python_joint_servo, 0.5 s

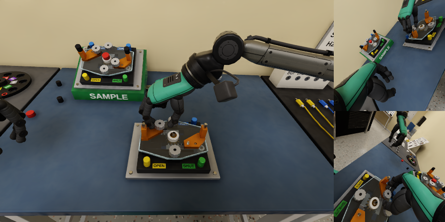R joints 106 64 -90 121 106 -55 -20, 443 -100 77, 1 3 -100, 28 96 3, 30, tips 15 24 124, 24 70 126, 6 69 125, -10 41 64, -22 40 57. L joints 40 67 -11 133 82 -81 10, 428 205 109, 0 0 -100, -77 64 0, 21, tips 15 -28 125, 24 -65 126, 6 -64 126, -10 -40 66, -22 -39 60. Torso joints 181. Base. Head -16 32. Camera 176 -24 379, 69 -23 -69, -26 -96 6
right.servo_j([1.849, 1.115, -1.567, 2.115, 1.845, -0.965, -0.345])
right.gripper.move(0.030)
right.move_thumb(0.015, 0.024, 0.124)
right.move_index(0.024, 0.070, 0.126)
right.move_middle(0.006, 0.069, 0.125)
right.move_ring(-0.010, 0.041, 0.064)
right.move_little(-0.022, 0.040, 0.057)
left.servo_j([0.706, 1.176, -0.186, 2.326, 1.427, -1.422, 0.171])
left.gripper.move(0.021)
left.move_thumb(0.015, -0.028, 0.125)
left.move_index(0.024, -0.065, 0.126)
left.move_middle(0.006, -0.064, 0.126)
left.move_ring(-0.010, -0.040, 0.066)
left.move_little(-0.022, -0.039, 0.060)
torso.move(0.181)
base.move(0.000, 0.000, 0.000)
head.move(-0.273, 0.558)

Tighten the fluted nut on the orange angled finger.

right.servo_j([1.851, 1.118, -1.570, 2.125, 1.827, -0.960, -0.321])
right.gripper.move(0.021)
right.move_thumb(0.015, 0.028, 0.124)
right.move_index(0.024, 0.064, 0.126)
right.move_middle(0.006, 0.064, 0.125)
right.move_ring(-0.010, 0.040, 0.065)
right.move_little(-0.021, 0.039, 0.059)
left.move_little(-0.021, -0.039, 0.060)
head.move(-0.275, 0.556)
